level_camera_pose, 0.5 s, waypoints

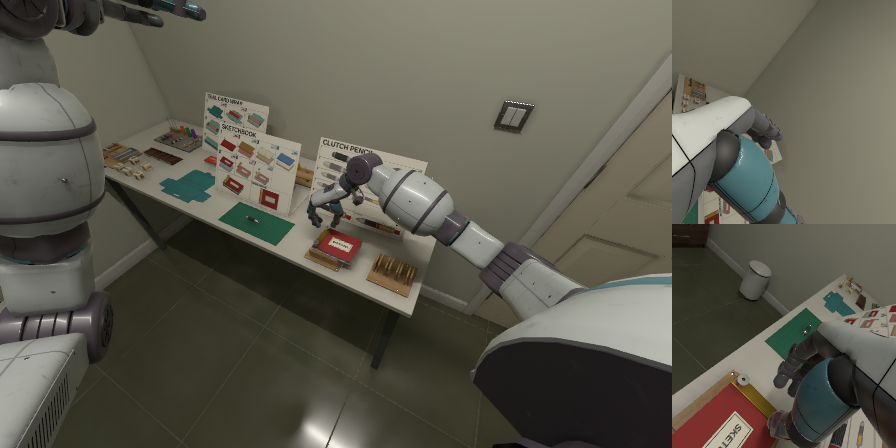R -35 629 616, 0 100 0, -98 0 22, 30, tips 21 32 153, 34 83 154, 9 83 155. L -276 57 550, 59 30 75, 79 -4 -61, 119, tips 21 14 152, 30 -130 154, 6 -130 154. Base. Head -22 46. Camera 749, 0 72 69, 100 0 0
R491657404500600500402500522030t500500500i500500500m500500500 L431514387559530575579496439119t500500500i500500500m500500500 B500500500 E500500

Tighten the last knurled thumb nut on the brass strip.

R489652394501600503437498577031 L431514387559530575580496440119
